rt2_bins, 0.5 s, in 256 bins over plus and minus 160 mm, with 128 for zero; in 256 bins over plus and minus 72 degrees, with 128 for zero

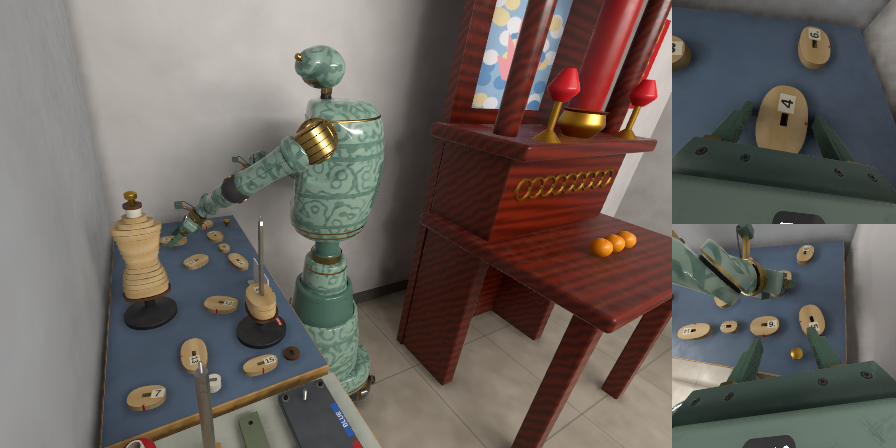R 447 -150 946, 49 58 -65, 77 -64 0, 62. L 609 44 817, 68 21 -70, 30 -95 1, 84. Base. Camera -57 1206 1485, 2 -91 -42, -99 -6 8

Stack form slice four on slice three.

0 128 128 128 128 128 128 111 129 128 128 128 128 128 111 128 128 128
